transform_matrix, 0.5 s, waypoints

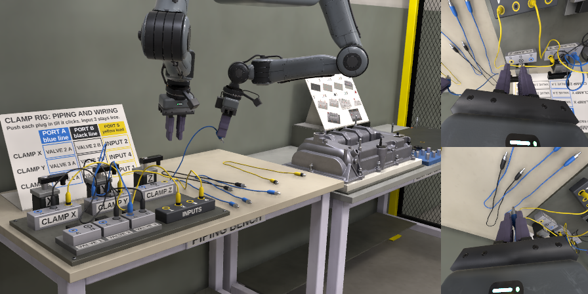R 244 -69 193, 16 19 -97, -76 64 0, 12. L 183 174 225, 22 -7 -97, 31 95 0, 20. Base. Camera -1022 1077 537, 72 -65 -22, -67 -75 2
right matrix: -0.625 -0.765 0.156 0.244 -0.742 0.644 0.186 -0.069 -0.242 0.000 -0.970 0.193; gripper: 0.012
left matrix: -0.926 0.308 0.218 0.183 0.299 0.951 -0.073 0.174 -0.230 -0.003 -0.973 0.225; gripper: 0.020
base: 0.000 0.000 0.000

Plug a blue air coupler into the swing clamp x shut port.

right matrix: -0.625 -0.765 0.155 0.244 -0.742 0.644 0.187 -0.069 -0.243 0.002 -0.970 0.193; gripper: 0.000
left matrix: -0.926 0.308 0.218 0.184 0.299 0.951 -0.072 0.174 -0.229 -0.002 -0.973 0.225
base: 0.001 -0.132 0.125
